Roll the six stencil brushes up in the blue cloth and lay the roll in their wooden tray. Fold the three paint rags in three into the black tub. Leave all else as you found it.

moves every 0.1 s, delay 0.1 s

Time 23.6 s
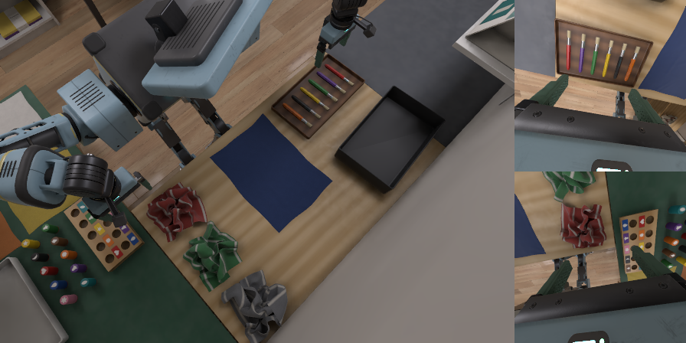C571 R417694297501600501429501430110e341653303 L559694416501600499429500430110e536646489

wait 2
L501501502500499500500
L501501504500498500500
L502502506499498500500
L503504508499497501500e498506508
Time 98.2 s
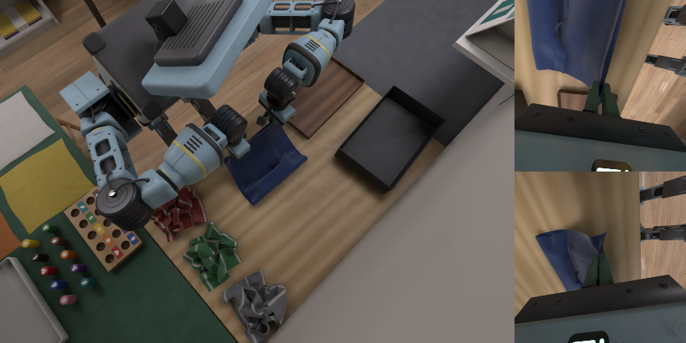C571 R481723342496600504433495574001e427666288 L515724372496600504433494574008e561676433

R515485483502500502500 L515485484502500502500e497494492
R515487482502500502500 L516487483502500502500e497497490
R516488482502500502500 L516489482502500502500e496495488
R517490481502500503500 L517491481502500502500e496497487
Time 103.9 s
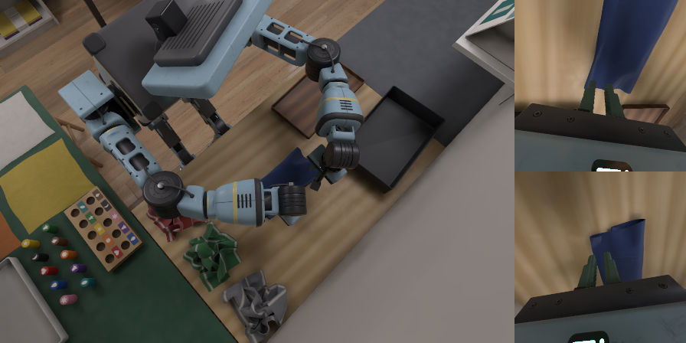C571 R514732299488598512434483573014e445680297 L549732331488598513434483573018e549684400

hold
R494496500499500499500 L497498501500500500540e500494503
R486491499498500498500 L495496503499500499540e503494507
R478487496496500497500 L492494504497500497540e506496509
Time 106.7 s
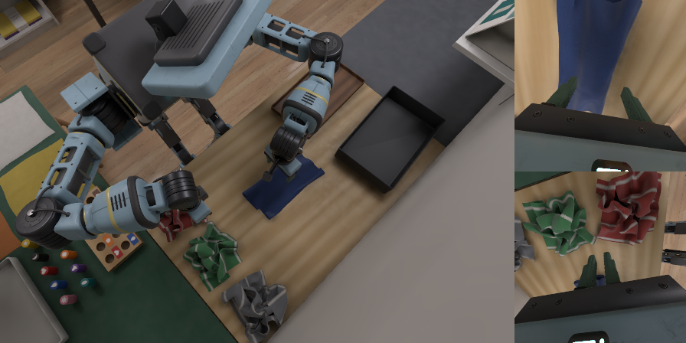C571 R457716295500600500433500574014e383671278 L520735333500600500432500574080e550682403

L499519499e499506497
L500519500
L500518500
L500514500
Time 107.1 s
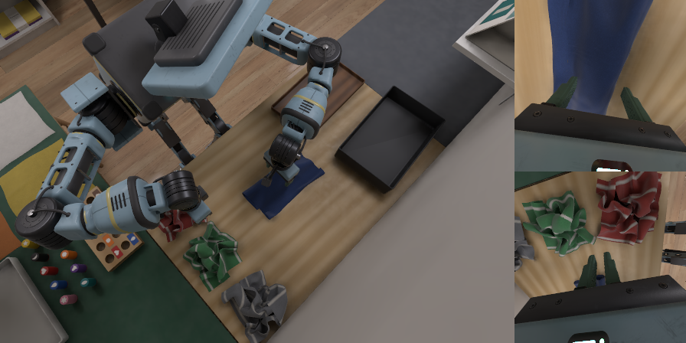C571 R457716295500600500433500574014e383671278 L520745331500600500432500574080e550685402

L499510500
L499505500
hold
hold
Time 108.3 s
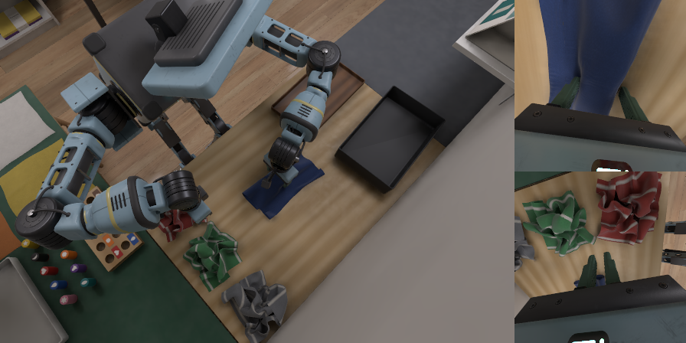C571 R457716295500600500433500574014e383671278 L520749331500600500432500574072e550688402

hold
L500500500500500500497
hold
L500500500500500500497
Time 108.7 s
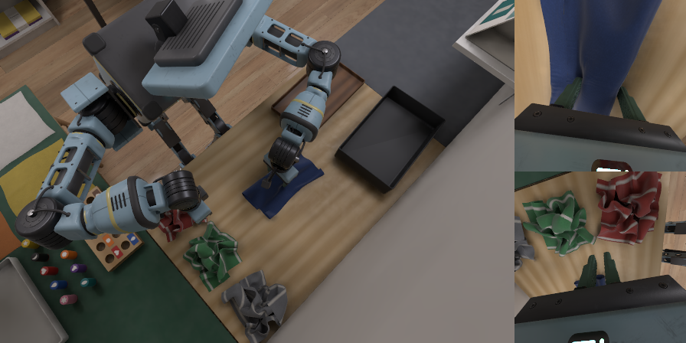C571 R457716295500600500433500574014e383671278 L520749331500600500432500574066e550688402

hold
L500500500500500500497
hold
L500500500500500500497
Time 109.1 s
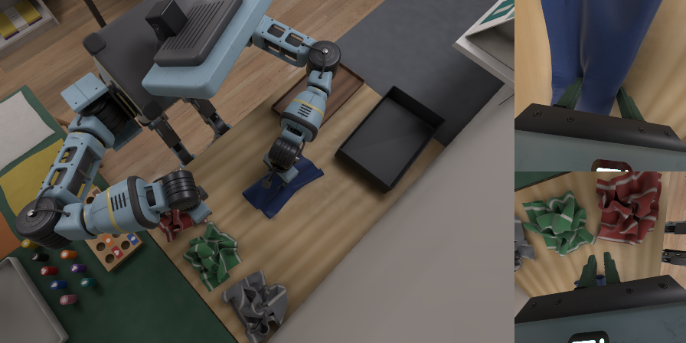C571 R457716295500600500433500574014e383671278 L520749331500600500432500574061e550688402

hold
L500500501501500500497
hold
L500501500500500500497
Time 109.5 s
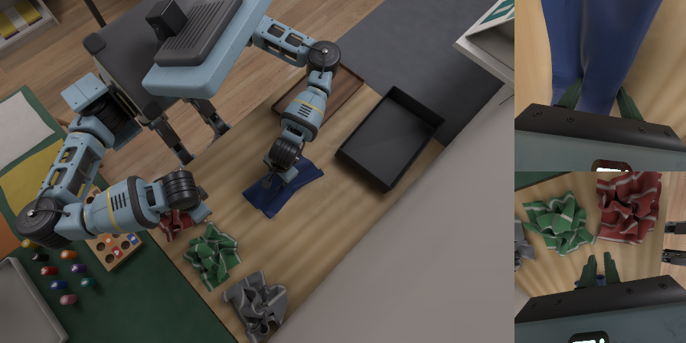C571 R457716295500600500433500574014e383671278 L520749331500600500432500574060e550688402

hold
hold
hold
L500500500500500500493
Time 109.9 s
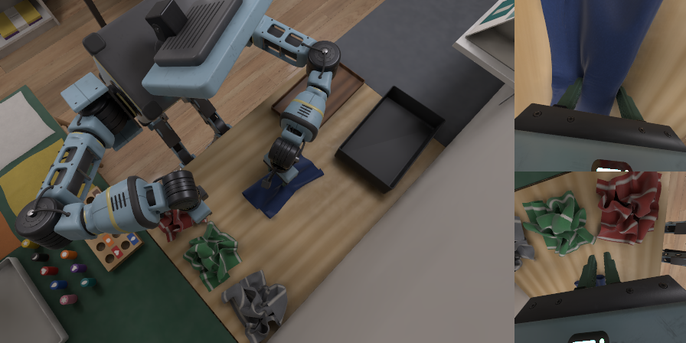C571 R457716295500600500433500574014e383671278 L520749331500600500432500574060e550688402

hold
L500501500500500500493
hold
L500500500500500500493
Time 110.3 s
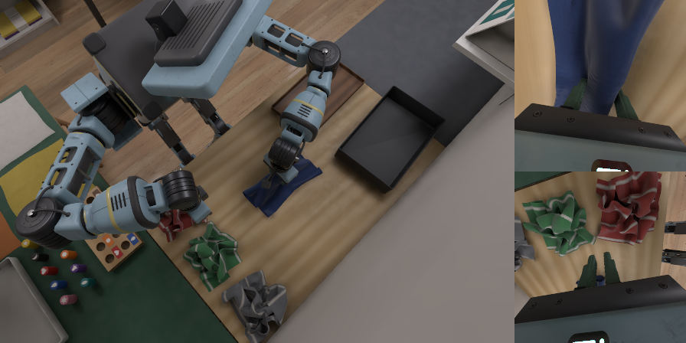C571 R457716295500600500433500574014e383671278 L520749331500600500432500574049e550688402

hold
L500500500500500500493
hold
L500501500500500500494
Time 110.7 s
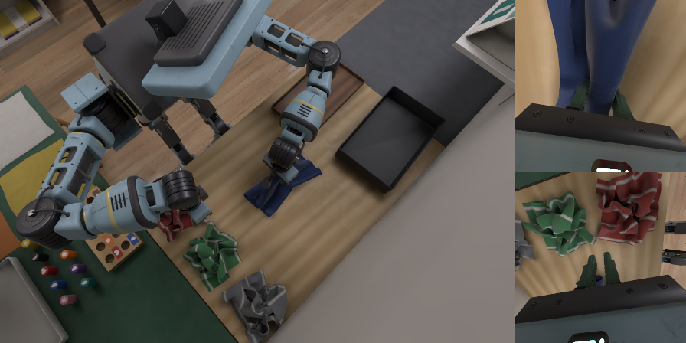C571 R457716295500600500433500574014e383671278 L520749331500600500432500574038e550688402

hold
hold
hold
hold
hold
L500500500
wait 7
L500500500500500500497
hold
hold
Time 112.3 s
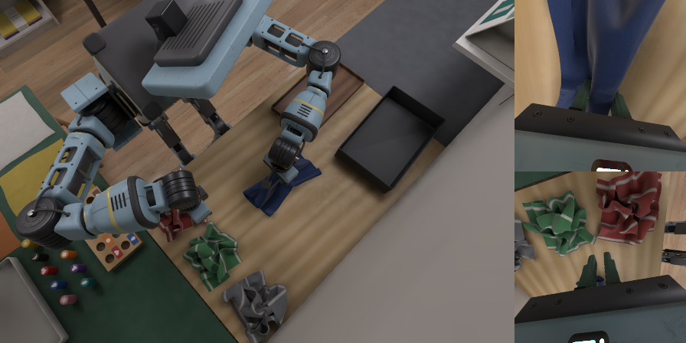C571 R457716295500600500433500574014e383671278 L520749331500600500432500574033e550688402

hold
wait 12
L500493500
L500485500
L501476501500500500497
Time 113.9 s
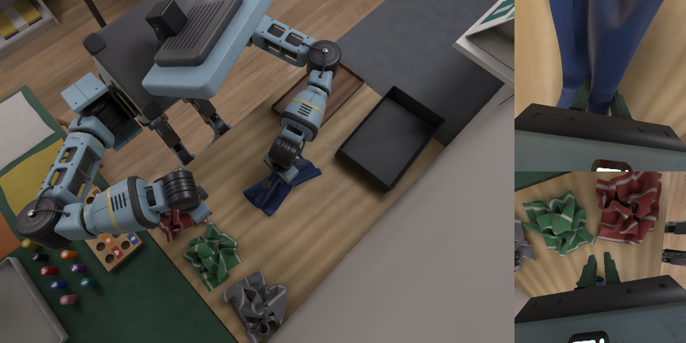C571 R457716295500600500433500574014e383671278 L520748331500600500432500574033e550687402

L502471502500500500497
L503469504
L504470508500500500497
L506473513e505484512
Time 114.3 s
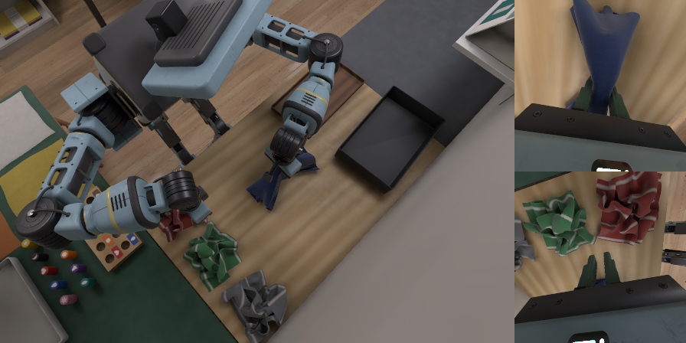C571 R457716295500600500433500574014e383671278 L521735333500600500432501574027e551682403

L508475518e506484516
L510479521e508487520
L511484524
L511488526
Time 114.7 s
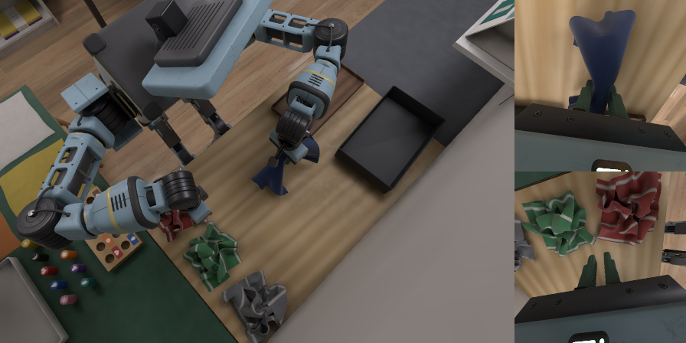C571 R457716295500600500432500574014e383671278 L524725341500600499432501574026e554676411

L511493528501499500500
L511495529
L510497529500499500500
L510498530500499500500
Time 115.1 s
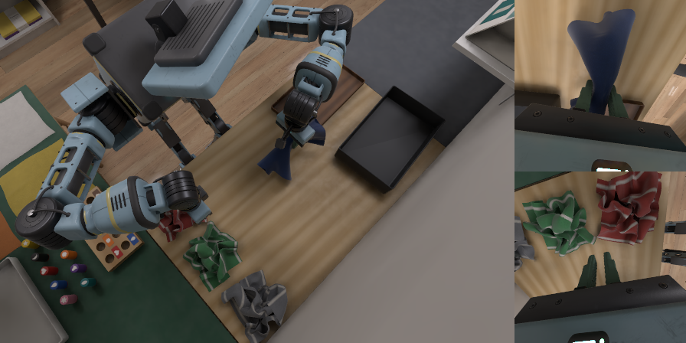C571 R457716295500600500433500574014e383671278 L529722354500600500432500573026e558675423

L510498530
L509497529501499500500e505497531
L509498529
L509498530500499500500
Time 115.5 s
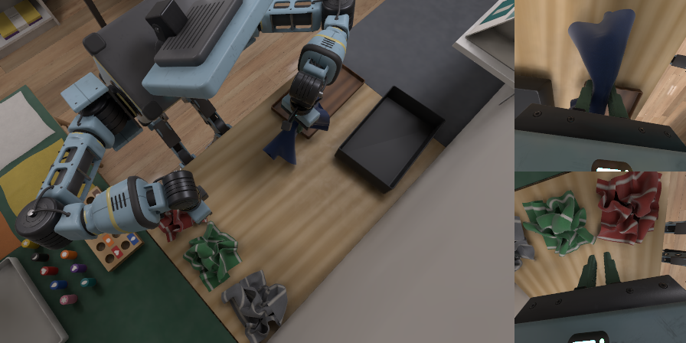C571 R457716295500600500432500574014e383671278 L533721367500600500431500572026e561675436

L509498530500499500500
L509498530500499500500
L509499530500499500500
L509499530501498500500
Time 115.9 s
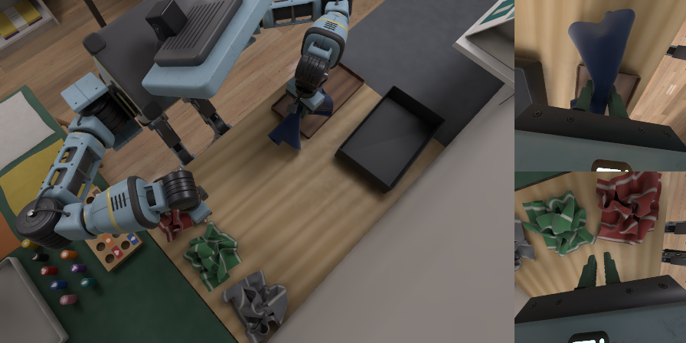C571 R457716295500600500433500574014e383671278 L537720380500600499430501571026e562677450

L508499530
L508499530
L509499530500499500500
L509499530
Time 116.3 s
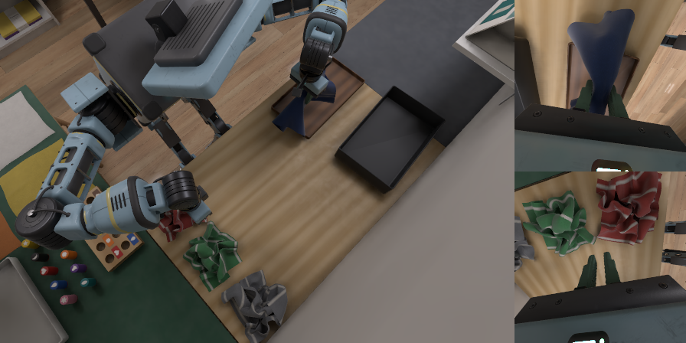C571 R457716295500600500433500574014e383671278 L541720394500600500428500570026e561680465

L509499530500499500500e489502532
L509500530
L509501529
L509503529
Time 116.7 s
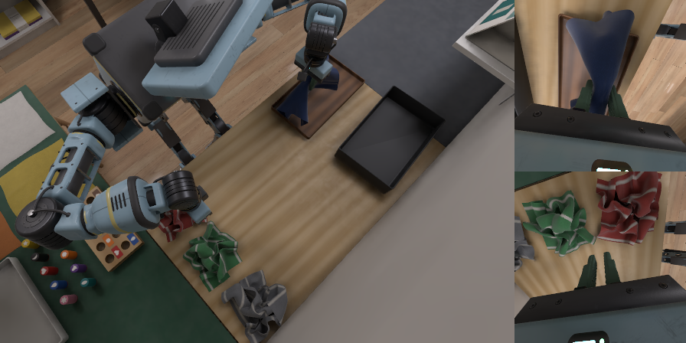C571 R457716295500600500433500574014e383671278 L545720407500600499428500569026e556682480

L509505529
L508508529
L508509528501499499500
L507506522
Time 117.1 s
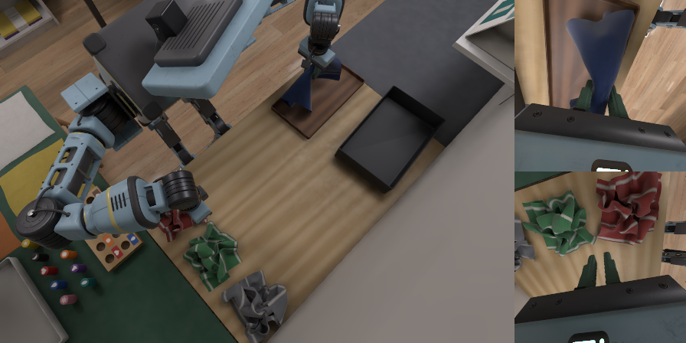C571 R457716295500600500433500574014e383671278 L549723420500600500427500569026e549687493

L505504514500500500500
L502502507
hold
hold
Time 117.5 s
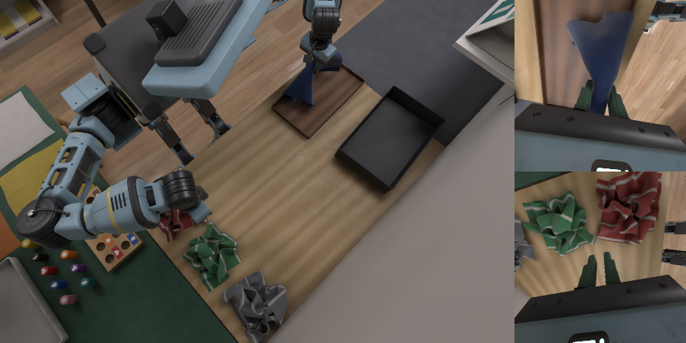C571 R457716295500600500433500574014e383671278 L550725425500600500427500569026e545689500

hold
hold
hold
hold
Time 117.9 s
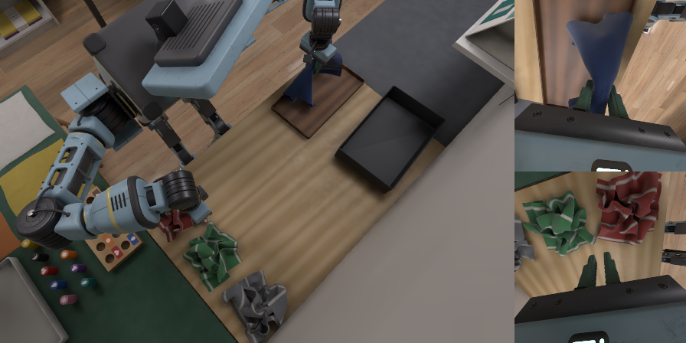C571 R457716295500600500433500574014e383671278 L550725425500600500427500569026e545689500

L500500500
hold
hold
hold
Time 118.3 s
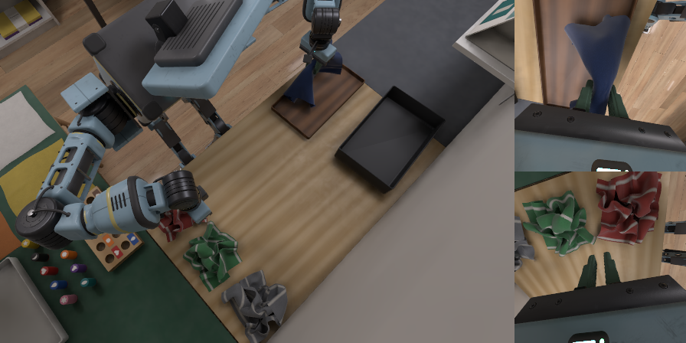C571 R457716295500600500433500574014e383671278 L550725425500600500427500569026e545689500

hold
hold
hold
hold
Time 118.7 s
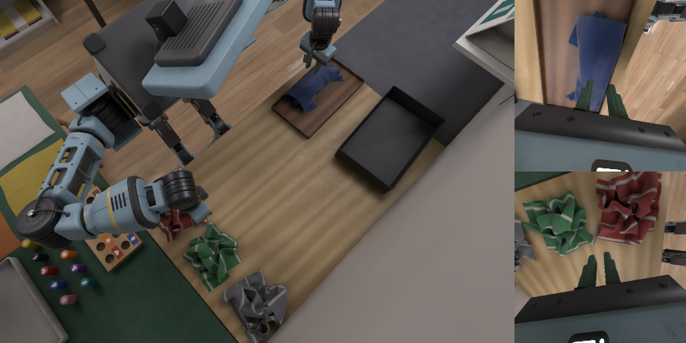C571 R457716295500600500432500574014e383671278 L550725425500600500427500569026e545689500

hold
hold
hold
hold
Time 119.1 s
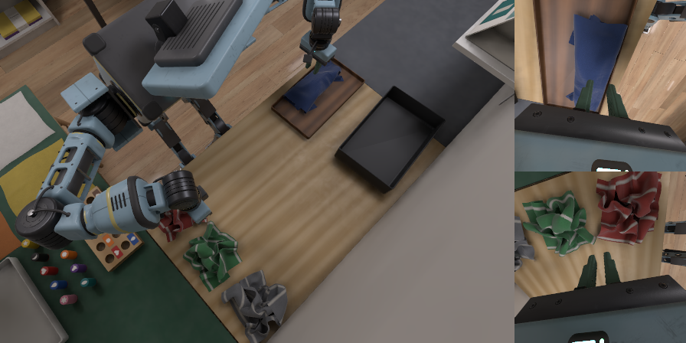C571 R457716295500600500432500574014e383671278 L550725425500600500427500569026e545689500

hold
hold
hold
hold
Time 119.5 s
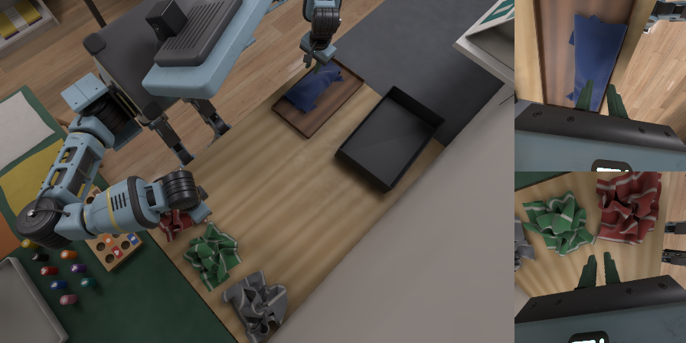C571 R457716295500600500433500574014e383671278 L550725425500600500427500569026e545689500

hold
hold
hold
hold
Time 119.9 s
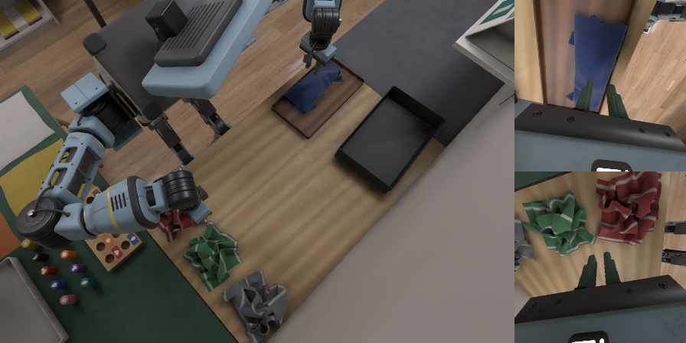C571 R457716295500600500433500574014e383671278 L550725425500600500427500569026e545689500

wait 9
B500503500
B499509500
B498515500
B498521500
B497525500
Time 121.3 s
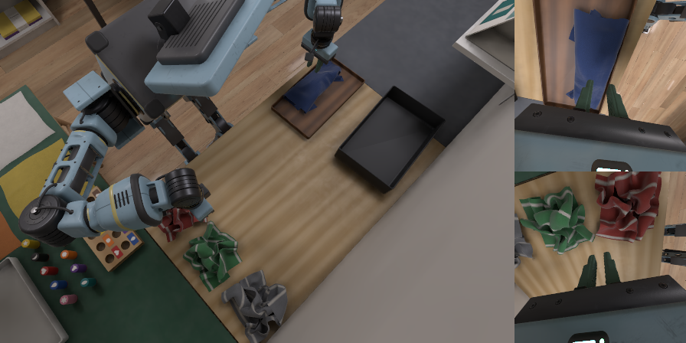C571 R459717297500600501433500574014e385671281 L552725428500600500427500569026e547689502

B497529500
B496532500
B496534500
B496534500
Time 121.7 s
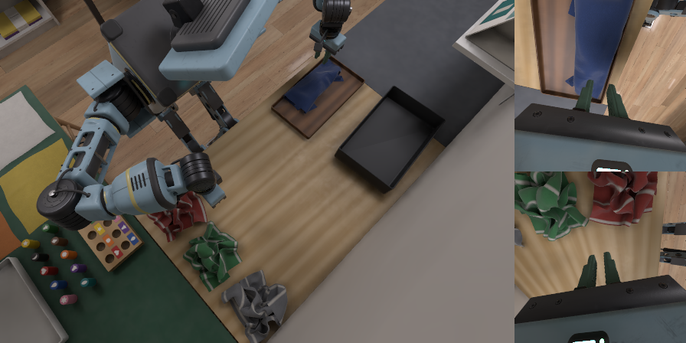C571 R467716307500600501433500574014e393671290 L560725437500600500427500569026e555689512

B496534500
B496534500
B497532500
B497529500
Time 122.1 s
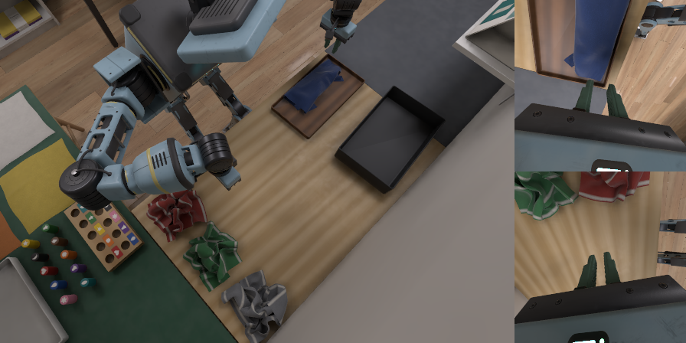C571 R477716319500600500433500574014e403671302 L570725449500600500427500569026e564689524

B497525500
B498520500
B499515500
B499510500
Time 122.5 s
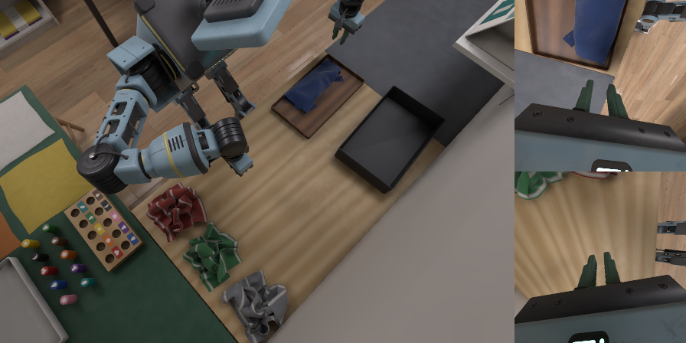C571 R484716328500600500433500574014e410671311 L577725459500600500427500569026e572689533

hold
hold
hold
hold
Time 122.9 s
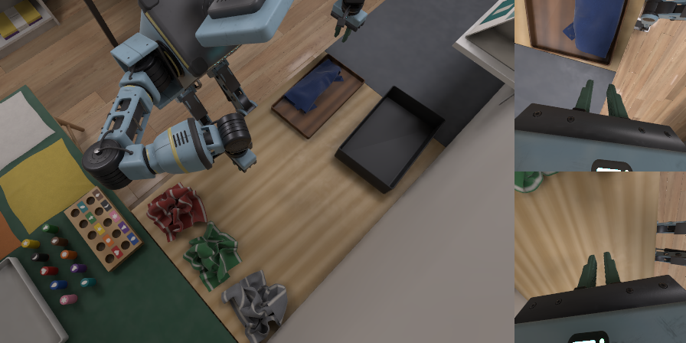C571 R486716330500600500432500574014e412671313 L579725460500600500427500569026e573689535

hold
hold
hold
R507500505500497500513 L502500497500497500503
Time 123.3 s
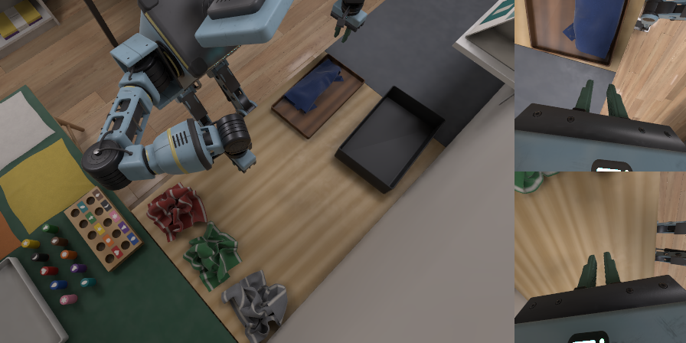C571 R485716330500600500432500574014e412671313 L579725460500600500427500569026e573689535

R515500512499493500500 L504500494499493500500
R522501518499489499500 L506501491499490499500
R527501522499486499500 L507501490499488499500
R529502524499485499500 L508500489498487499500
